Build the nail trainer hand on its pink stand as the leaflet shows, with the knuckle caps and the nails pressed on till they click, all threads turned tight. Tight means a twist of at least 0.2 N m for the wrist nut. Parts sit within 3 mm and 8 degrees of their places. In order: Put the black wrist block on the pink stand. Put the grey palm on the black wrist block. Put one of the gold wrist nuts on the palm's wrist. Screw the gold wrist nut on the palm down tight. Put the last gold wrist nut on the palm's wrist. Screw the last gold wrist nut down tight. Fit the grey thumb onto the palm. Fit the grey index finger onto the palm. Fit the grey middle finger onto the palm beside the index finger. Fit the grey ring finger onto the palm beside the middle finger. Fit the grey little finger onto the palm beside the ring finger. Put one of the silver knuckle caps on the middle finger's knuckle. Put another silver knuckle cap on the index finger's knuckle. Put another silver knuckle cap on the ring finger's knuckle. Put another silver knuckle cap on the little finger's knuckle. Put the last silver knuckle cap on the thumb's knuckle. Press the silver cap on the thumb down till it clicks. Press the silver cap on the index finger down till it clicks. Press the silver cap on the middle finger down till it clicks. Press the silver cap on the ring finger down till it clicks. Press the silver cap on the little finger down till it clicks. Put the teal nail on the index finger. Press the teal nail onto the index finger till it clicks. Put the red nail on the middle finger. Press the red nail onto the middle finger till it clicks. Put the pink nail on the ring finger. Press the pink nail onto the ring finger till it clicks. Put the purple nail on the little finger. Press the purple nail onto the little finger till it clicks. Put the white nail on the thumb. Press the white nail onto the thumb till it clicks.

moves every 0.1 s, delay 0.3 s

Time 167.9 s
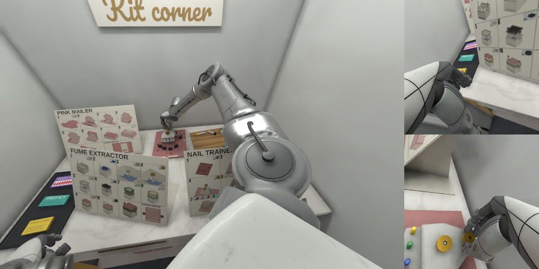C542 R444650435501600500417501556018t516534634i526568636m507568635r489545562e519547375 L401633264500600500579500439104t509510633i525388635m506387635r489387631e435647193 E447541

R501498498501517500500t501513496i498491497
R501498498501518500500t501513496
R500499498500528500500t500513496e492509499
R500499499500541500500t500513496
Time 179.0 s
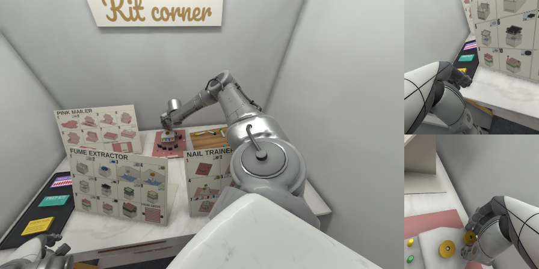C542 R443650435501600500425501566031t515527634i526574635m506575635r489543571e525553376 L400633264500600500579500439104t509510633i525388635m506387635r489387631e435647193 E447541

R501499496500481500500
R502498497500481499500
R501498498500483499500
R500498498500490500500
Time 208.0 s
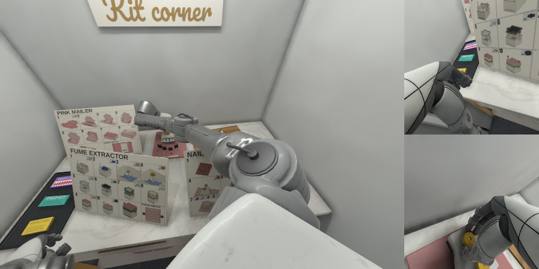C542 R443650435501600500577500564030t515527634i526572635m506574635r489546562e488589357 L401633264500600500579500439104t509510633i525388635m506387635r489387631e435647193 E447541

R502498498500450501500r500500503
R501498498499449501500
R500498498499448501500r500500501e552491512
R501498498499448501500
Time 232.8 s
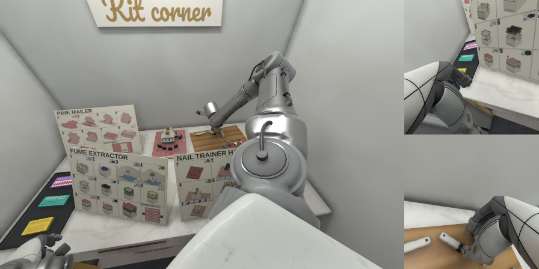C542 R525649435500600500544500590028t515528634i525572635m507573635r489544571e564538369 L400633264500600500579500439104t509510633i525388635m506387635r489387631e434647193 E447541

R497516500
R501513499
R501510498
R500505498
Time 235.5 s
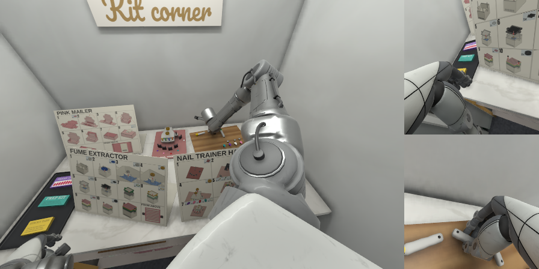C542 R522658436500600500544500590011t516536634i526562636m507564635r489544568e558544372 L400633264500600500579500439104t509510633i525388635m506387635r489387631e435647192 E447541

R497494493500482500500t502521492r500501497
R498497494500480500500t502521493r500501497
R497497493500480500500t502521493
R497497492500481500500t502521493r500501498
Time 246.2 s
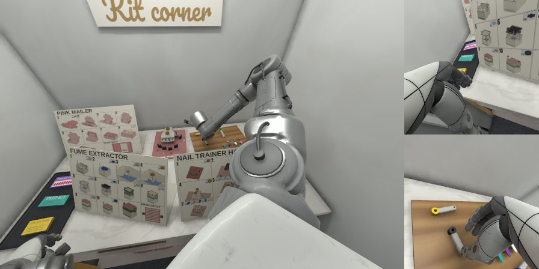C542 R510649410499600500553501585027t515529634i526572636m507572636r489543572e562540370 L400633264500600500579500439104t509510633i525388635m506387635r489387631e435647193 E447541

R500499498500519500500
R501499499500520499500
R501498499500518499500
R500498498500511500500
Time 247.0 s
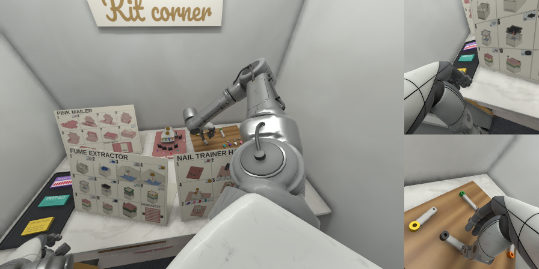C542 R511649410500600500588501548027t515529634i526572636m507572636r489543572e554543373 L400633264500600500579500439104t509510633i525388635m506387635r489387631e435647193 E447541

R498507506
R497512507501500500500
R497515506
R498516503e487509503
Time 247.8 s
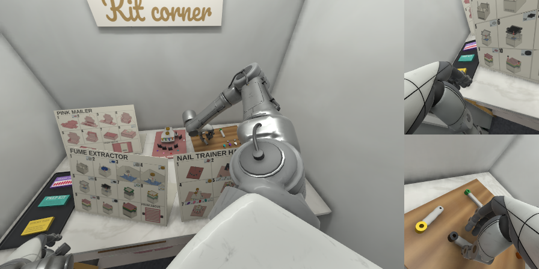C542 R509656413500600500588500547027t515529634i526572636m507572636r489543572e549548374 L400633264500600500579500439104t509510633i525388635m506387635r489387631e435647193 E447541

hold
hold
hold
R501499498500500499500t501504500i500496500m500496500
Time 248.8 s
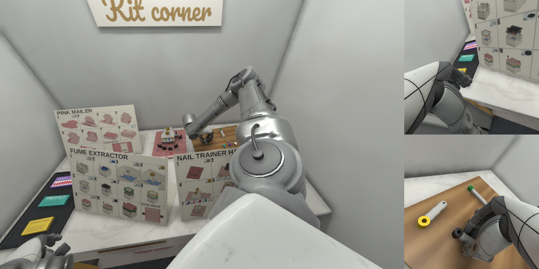C542 R509660413501600500588499547018t516533634i526567636m507567636r489543572e547550375 L400633264500600500579500439104t509510633i525388635m506387635r489387631e435647193 E447541

R500499499t501513496i498495498m500495497r500500498
Rt502521492i498492496m499492495r500500497
Rt502522492i498490496m499490495r500500497
R500494499t502521492i498488496m499489495r500500497
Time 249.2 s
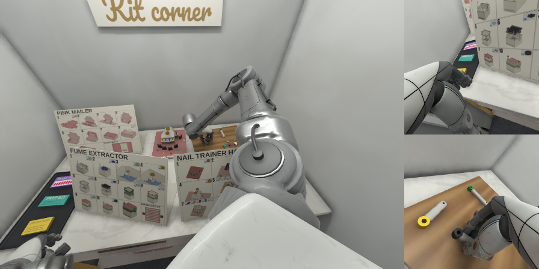C542 R509660413501600500588499547013t516534635i526563636m507563636r489543572e547550375 L400633264500600500579500439104t509510633i525388635m506387635r489387631e435647193 E447541

R500487498t502521493r500500497
R499477499500499500500t502521493r500500497
R497466500500496500500t502521493r500500497
R488460501500492500500t502521493r500501497
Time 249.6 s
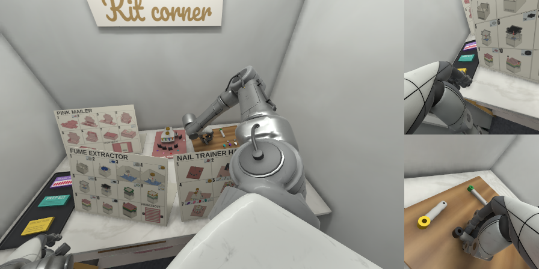C542 R509659413501600500588499547011t516537634i526564635m507563635r489543568e547550375 L400633264500600500579500439104t509510633i525388635m506387635r489387631e435647193 E447541

R475460503500488500500t502521493r500501497
R461468506500486500500t502521493r500501497e484490502
R452479508500485500500t502521493r500501498e474496504
R447490509500485500500t501521492r500501498e467504505
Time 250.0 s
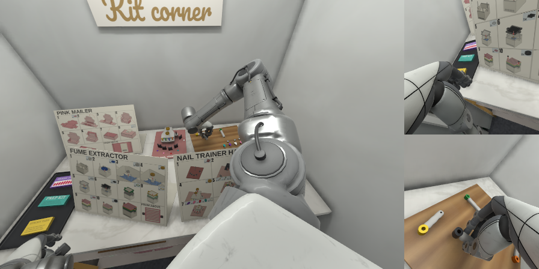C542 R507647414500600500585499552010t516536634i526563636m507563635r489544564e551543373 L400633264500600500579500439104t509510633i525388635m506387635r489387631e435647193 E447541

R446497510500485500500t501521492r500501499e462510505
R450502509501485500500t501521493r500502499e464510503
R454506507501486501500t501521493 Le500500501
R465511505501489501500t501521493
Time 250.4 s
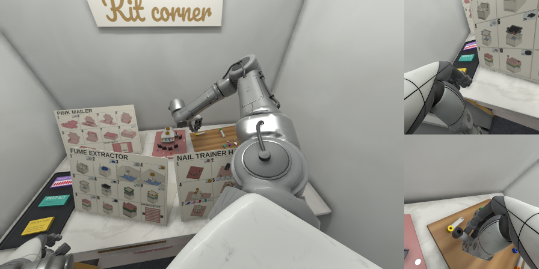C542 R488638418501600500572500569010t516536634i526563636m507563635r489545561e542541375 L400633264500600500579500439104t509510633i525388635m506387635r489387631e435647193 E447541

R479513503501492501500t501521493
R491512500501495500500t501522492i498489496
Rt501522492m499490496
Rt501522492
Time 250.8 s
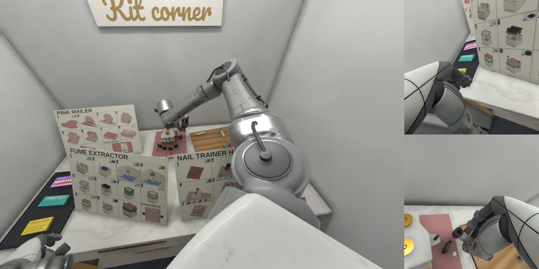C542 R469641421501600500557500582010t516536634i526563636m507563635r489547560e529545376 L401633264500600500579500439104t509510633i525388635m506387635r489387631e435647193 E447541

R501499499t501521493
R501499499500500501500t501521492
Rt501521492
Rt501522492
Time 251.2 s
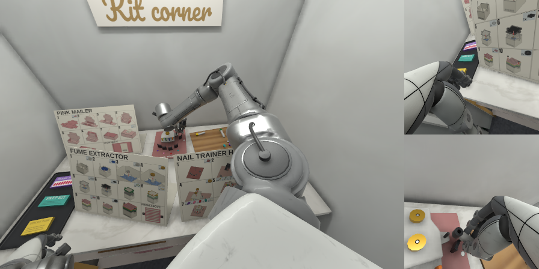C542 R467644422501600500554499584010t516536634i526563636m506563636r489547560e526548376 L401633264500600500579500439104t509510633i525388635m506387635r489387631e435647193 E447541

R498501500t501521492
R493504503501499499500t501521492m500490495
R492505504501498499500t500521492
R495505501t500521493
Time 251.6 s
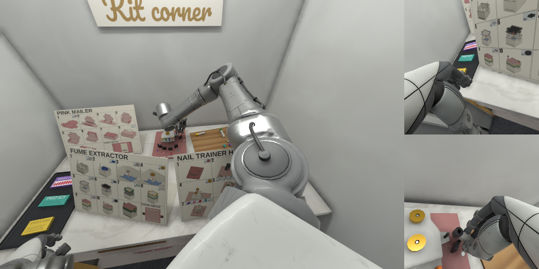C542 R467644422500600500554500584010t516536634i526563636m506563636r489547560e527548376 L400633264500600500579500439104t509510633i525388635m506387635r489387631e435647193 E447541

R499504499t500521493
R501504498t500521493
R501503499t500521492
R500503499t500522492
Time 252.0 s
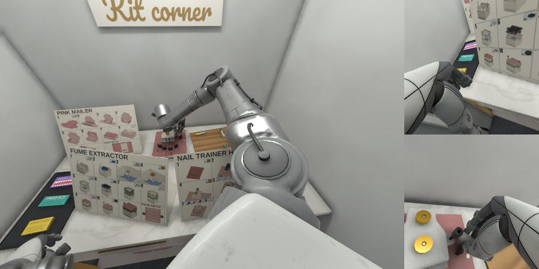C542 R465647424501600501552499585010t516536634i526563636m507563635r489547560e524550375 L401633264500600500579500439104t509510633i525388635m506387635r489387631e435647193 E447541

R500502499t500521492
R500501498t500521493
Rt500521493
Rt500521493
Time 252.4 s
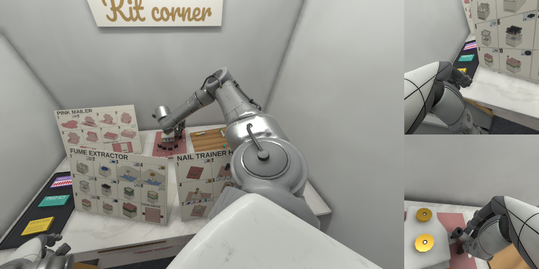C542 R464649424501600501552499585010t516536634i526563636m507563635r489547560e523551376 L400633264500600500579500439104t509510633i525388635m506387635r489387631e435647193 E447541

Rt500521493
R500501499t500521492
R500505499t500521492
R500507498t500521492
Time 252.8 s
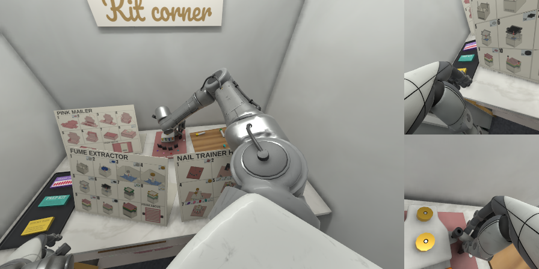C542 R464649423501600501552499585010t516536634i526563636m507563635r489547560e523552375 L400633264500600500579500439104t509510633i525388635m506387635r489387631e435647193 E447541

R500507498t500521493
R500504499t500521493
Rt500521493
Rt500522492m499491496
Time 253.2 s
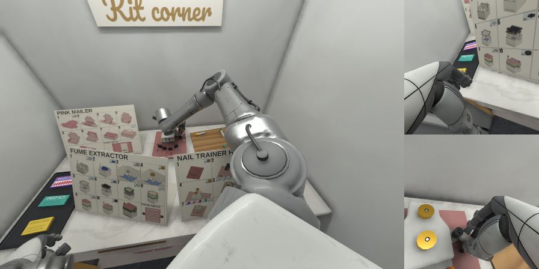C542 R464652423501600501552499585010t516536634i526563636m507563635r489547560e522553375 L400633264500600500579500439104t509510633i525388635m506387635r489387631e435647193 E447541

Rt500522492
Rt500522492
Rt500511497i499495498m500495498
Rt500499500i500499500m501500500
Ri500501500m500501500
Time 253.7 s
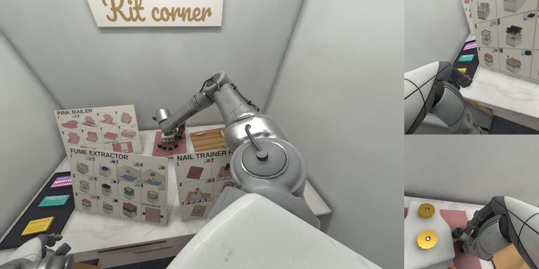C542 R464653424501600501552498585010t516536634i526563636m507563635r489547560e522554376 L400633264500600500579500439104t509510633i525388635m506387635r489387631e435647193 E447541

hold
Rt500500499i500501500m500502501
Ri500501500m500502501
R501500498t500497500i500505500m500506501
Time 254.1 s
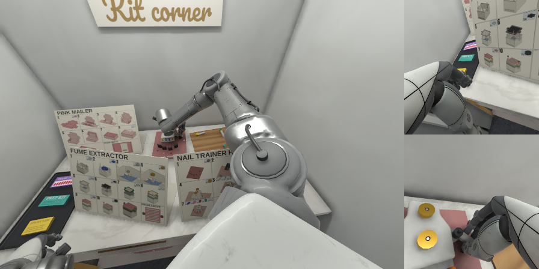C542 R464653424501600501552498585013t516534635i526564636m507563635r489547560e522554376 L400633264500600500579500439104t509510633i525388635m506387635r489387631e435647193 E447541

Rt499497500i500504500m500507501
Rm500507501
Rt500499500m501506501
Rt500501500i500501500m500502500r500498504
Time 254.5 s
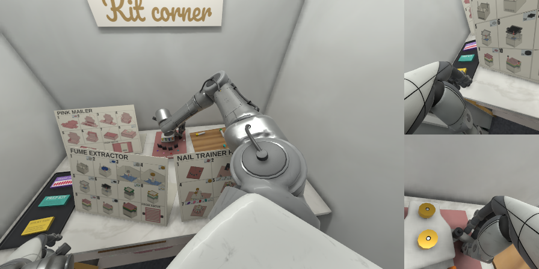C542 R464653424501600501552498585016t516533634i526566636m507564634r489547560e522554376 L400633264500600500579500439104t509510633i525388635m506387635r489387631e435647193 E447541

Rm500499500r500499505
Rt500502500r500499506
Rr500499506
hold
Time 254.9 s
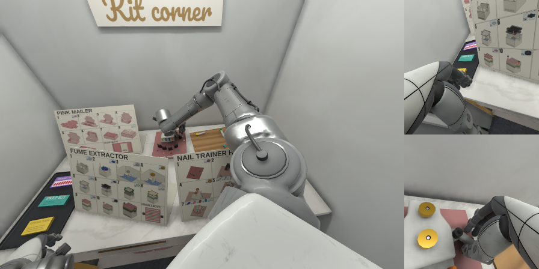C542 R464653423501600501552499585023t515530634i526569636m507571635r489547561e522554375 L401633264500600500579500439104t509510633i525388635m506387635r489387631e435647193 E447541

R500494499r500498504
R500485499499500501500
R502476498499498501500r500499502
R506471496500494501500
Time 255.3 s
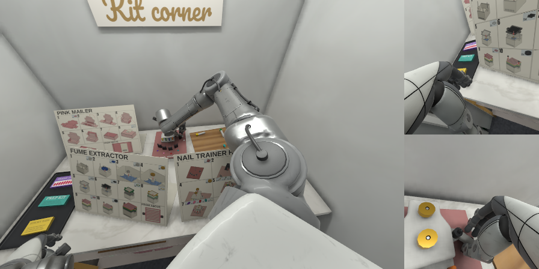C542 R464653423501600501552499585021t516532634i526569636m507569635r489545569e522554375 L400633264500600500579500439104t509510633i525388635m506387635r489387631e435647193 E447541

R509474494500490500500t499497500i500503499m500503500
R512482493500485500500e522485500
R514489492500482500500i500503500m500503500e525487499
R515493492500480500500
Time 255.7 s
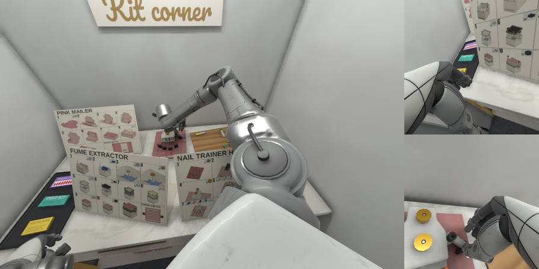C542 R465645423500600500549500587021t516532634i526569636m507569635r489543571e527549376 L401633264500600500579500439104t509510633i525388635m506387635r489387631e435647193 E447541

R516495491499480500500
R516495491499481500500
R516496491500481500500
R516496491500481501500
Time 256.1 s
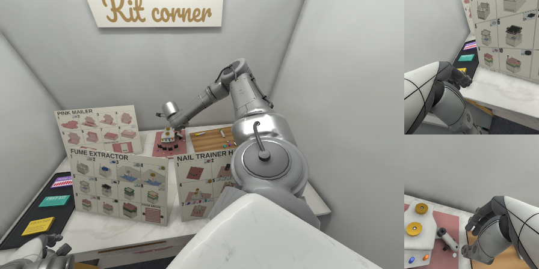C542 R471640421500600501526499597027t515529634i526573635m507572635r489543571e539544375 L400634264500600500579500439104t509510633i525388635m506387635r489387631e435647192 E447541

R517497491499481501500
R517498491499480501500
R516498491500480500500
R516498491500481500500
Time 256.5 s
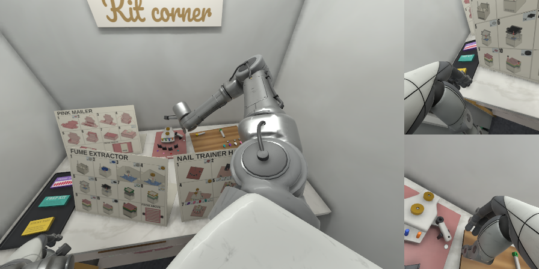C542 R477639417500600501498499600027t515529634i526573636m507573635r489543571e552541373 L400634264500600500579500439104t509510633i525388635m506387635r489387631e435647192 E447541

R516498491500481501500
R516499491499481501500
R517499491499481500500
R517499491500481500500
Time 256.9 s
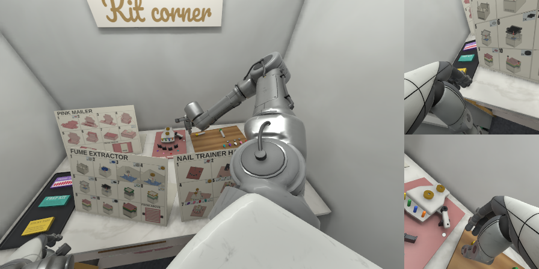C542 R484638414501600500470500595027t515529634i526573636m507573635r489543571e563538369 L400634264500600500579500439104t509510633i525388635m506387635r489387631e435647192 E447541

R517499491500481501500
R516499491499481501500
R516499492499481500500
R517499492500481500500
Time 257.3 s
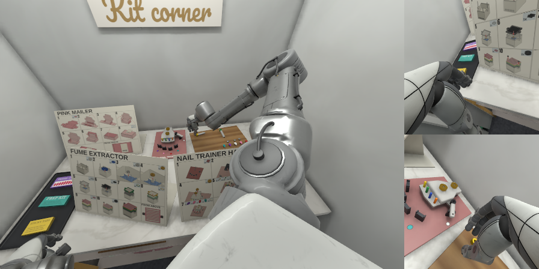C542 R490638410501600501444500583027t515529634i526573636m507573635r489543571e572536365 L400634264500600500579500439104t509510633i525388635m506387635r489387631e435647192 E447541

R517499492500480501500
R516499491499480501500
R516499492499481500500
R515499491500481500500
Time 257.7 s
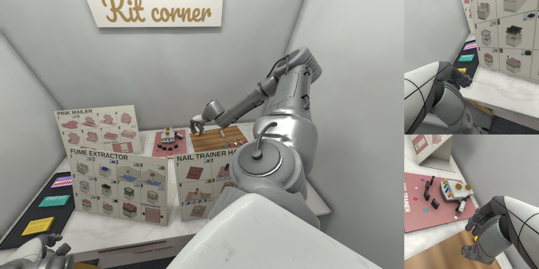C542 R497638407501600501423500564027t515529634i526573636m507573635r489543571e579533361 L400634264500600500579500439104t509510633i525388635m506387635r489387631e435647192 E447541

R512499493500485500500
R507500496
R503500498
hold
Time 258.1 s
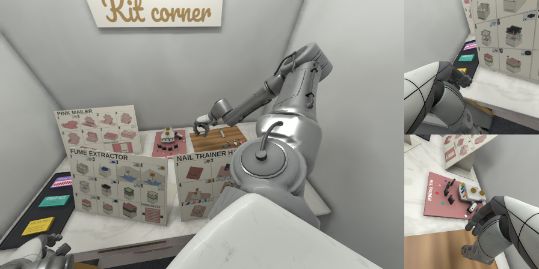C542 R503638404500600500408500540027t515529634i526573636m507573635r489543571e582530358 L400634264500600500579500439104t509510633i525388635m506387635r489387631e435647192 E447541

R500499498500500500500
hold
hold
R506498496500492500500
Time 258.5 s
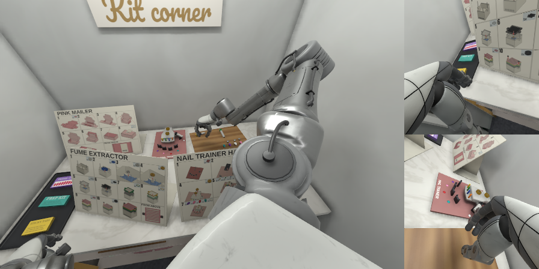C542 R505638403500600500406500534027t515529634i526573636m507573635r489543571e582529358 L400634264500600500579500439104t509510633i525388635m506387635r489387631e435647192 E447541

R513498493500484500500e504503498
R517498491500481500500e506505497
R518500491500481500500e505504498
R516498491500480500500
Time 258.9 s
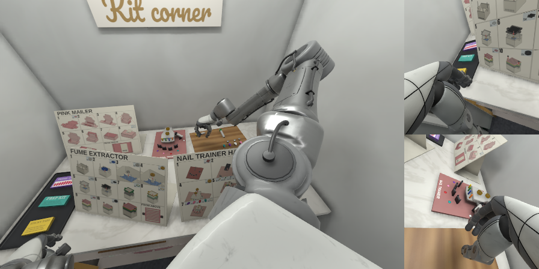C542 R506638403500600500404500530027t515529634i526573636m507573635r489543571e582529358 L400634264500600500579500439104t509510633i525388635m506387635r489387631e435647192 E447541

R516499491499480500500
R516499491499481500500
R516499491500481500500
R517499491500481499500
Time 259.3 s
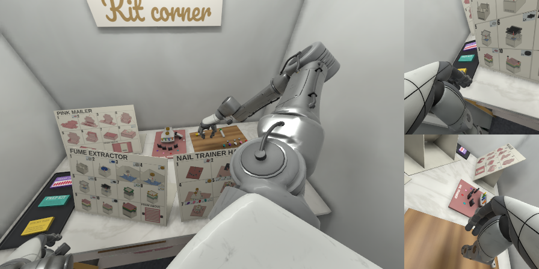C542 R513638399500600501400500502027t515529634i526573636m507573635r489543571e584530357 L400633264500600500579500439104t509510633i525388635m506387635r489387631e434647193 E447541

R517499491499480499500
R516499491499480500500
R516499492500480500500
R516499491500481499500
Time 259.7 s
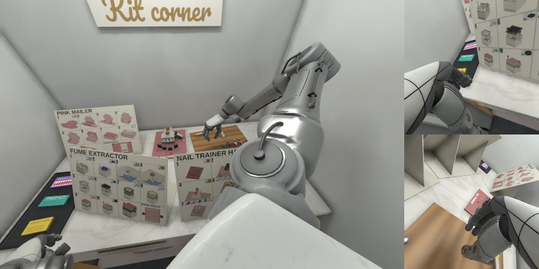C542 R519638396500600501403500474027t515529634i526573636m507573635r489543571e585530357 L400633264500600500579500439104t509510633i525388635m506387635r489387631e434647193 E447541

R516499491500481499500
R516499491500480500500
R516500491499480500500
R516501491499481499500
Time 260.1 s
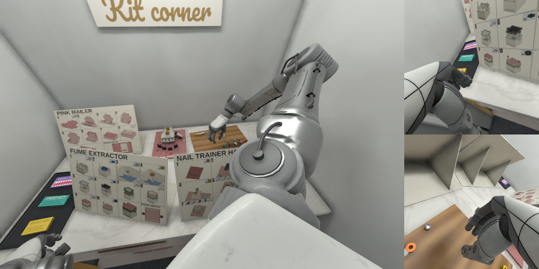C542 R526638393500600501415500448027t515529634i526573636m507573635r489543571e584531357 L400633264500600500579500439104t509510633i525388635m506387635r489387631e434647193 E447541

R516501491500481499500
R515501491500480499500
R515501491500480499500
R516502492500480500500
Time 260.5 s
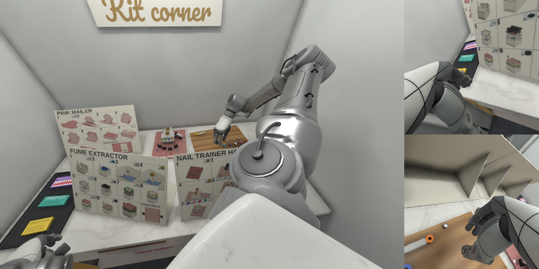C542 R533638389499600500433500426027t515529634i526573636m507573635r489543571e583531358 L400633264500600500579500439104t509510633i525388635m506387635r489387631e434647193 E447541

R516503492500481500500
R515504491500481499500
R514505491500481499500
R514506492500480499500
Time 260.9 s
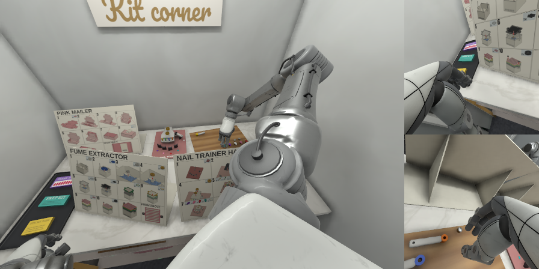C542 R539639386499600500457500410027t515529634i526573636m507573635r489543571e582532359 L400633264500600500579500439104t509510633i525388635m506387635r489387631e434647193 E447541

R514508492500480500500
R512510493500481500500
R509512494500481499500
R506513496500481499500
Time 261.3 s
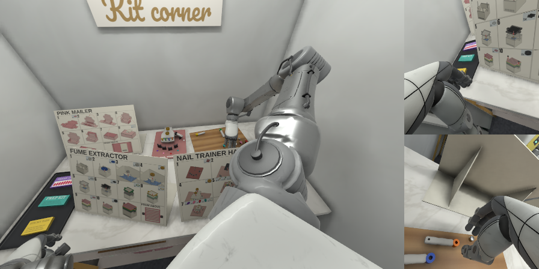C542 R546642383500600500484500401027t515529634i526573636m507573635r489543571e581533359 L400633264500600500579500439104t509510633i525388635m506387635r489387631e434647193 E447541

R504512497500483499500
R502508498500490500500
R501502498
hold
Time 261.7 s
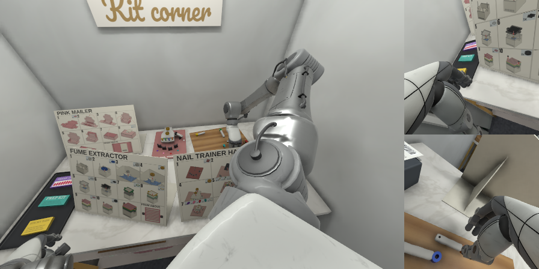C542 R550647381500600500512500401027t515529634i526573636m507573635r489543571e579535362 L400633264500600500579500439104t509510633i525388635m506387635r489387631e434647193 E447541

hold
R502503499
R504507500500500499500
R506512500
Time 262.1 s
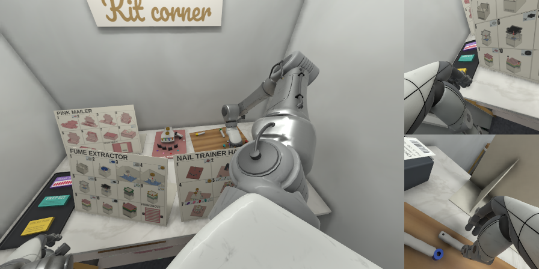C542 R550649381499600500521500402027t515529634i526573636m507573635r489543571e577536362 L400633264500600500579500439104t509510633i525388635m506387635r489387631e434647193 E447541

R505515500
R504517499
R501515498
R500511498
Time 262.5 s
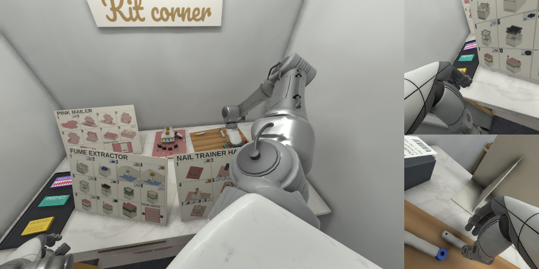C542 R552652381500600500521500402027t515529634i526573636m507573635r489543571e576538364 L400633264500600500579500439104t509510633i525388635m506387635r489387631e435647193 E447541

R500507499e492503504
R501503499e494501503
R500500499
hold
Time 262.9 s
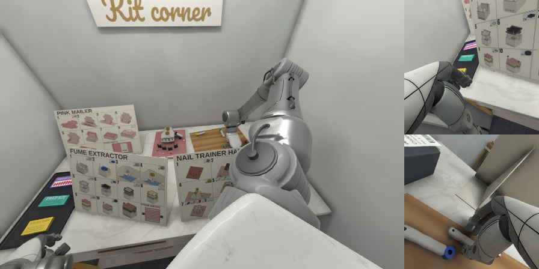C542 R552659381500600499521499402027t515529634i526573636m507573635r489543571e574542365 L400633264500600500579500439104t509510633i525388635m506387635r489387631e434647193 E447541

hold
Rt500502500i500498500m500498500
Rt501505500i500494500m500495500
hold
